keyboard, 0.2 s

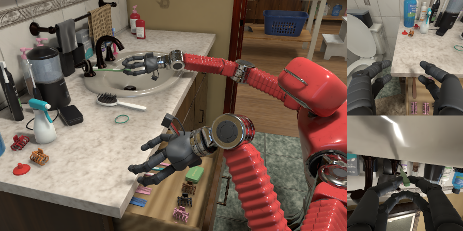R -223 488 1248, -99 10 -6, 8 15 -99, 6, tips 18 -10 145, 18 12 147, -18 5 145, -18 -4 145. L -74 455 537, -81 53 23, 27 0 96, 62, tips 18 39 147, 18 -39 147, -18 -39 147, -18 39 147. Camera 1392, 0 52 86, 100 1 0

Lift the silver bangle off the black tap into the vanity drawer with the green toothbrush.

R> a11 r2 k2 j1 x6
